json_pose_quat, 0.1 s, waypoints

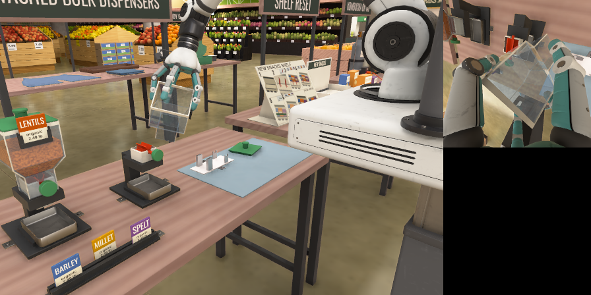R 603 138 279, -4 39 -92, -64 -72 -28, 113, tips 0 -63 150, 86 -28 147, 38 54 150, -37 54 150, -86 -28 147. Base. Camera -146 694 480, 66 -66 -36, -71 -71 -1
{"arm": {"position": [0.603, 0.138, 0.279], "rotation": [0.181, -0.922, 0.330, 0.086], "gripper": 0.113, "thumb": [0.000, -0.063, 0.150], "index": [0.086, -0.028, 0.147], "middle": [0.038, 0.054, 0.150], "ring": [-0.037, 0.054, 0.150], "little": [-0.086, -0.028, 0.147]}, "base": [0.000, 0.000, 0.000]}

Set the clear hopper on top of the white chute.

{"arm": {"position": [0.609, 0.150, 0.286], "rotation": [0.211, -0.890, 0.389, 0.114], "gripper": 0.099, "thumb": [0.000, -0.048, 0.149], "index": [0.085, -0.028, 0.147], "middle": [0.035, 0.047, 0.151], "ring": [-0.032, 0.042, 0.150], "little": [-0.086, -0.027, 0.147]}}
